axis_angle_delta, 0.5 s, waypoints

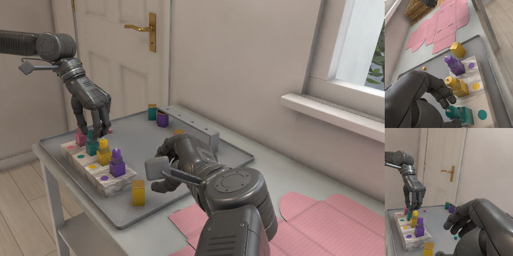R 431 -184 158, -9 71 -70, 66 57 50, 36, tips 15 21 124, 21 72 125, 4 72 125, -12 73 122, -28 75 109. L 457 135 96, 0 0 -100, -31 95 0, 24, tips 16 -28 125, 24 -66 125, 6 -66 125, -9 -40 63, -22 -40 55. Base. Camera 149 -551 472, 62 65 -44, 74 -68 5

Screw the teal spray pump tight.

right position: 0.0 -0.1 0.0; rotation: -0.08 -0.02 -1.00 0.5; gripper: 3.7; thumb: 0.0 0.0 0.0; index: 0.0 0.0 0.0; middle: 0.0 -0.1 -0.1; ring: 0.0 0.0 0.0; little: 0.0 0.0 0.0
left position: 0.0 -0.1 0.2; gripper: 1.7; thumb: -0.1 -0.5 0.0; index: 0.0 0.3 0.0; middle: 0.0 0.3 0.0; ring: -0.1 0.0 0.3; little: 0.1 0.1 0.3
base: 0.0 0.0 0.0
